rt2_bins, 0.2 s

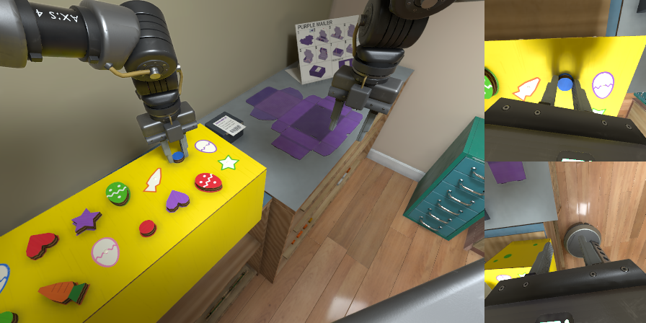R 435 -364 350, 0 0 -100, -81 -59 0, 50. L 560 -1 268, 0 0 -100, 23 -97 0, 27. Base. Head -18 47. Camera 125 -25 674, 65 -21 -73, -31 -95 0

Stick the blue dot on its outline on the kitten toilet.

0 128 128 128 128 128 128 139 129 128 128 128 128 128 157 128 128 128 128 128
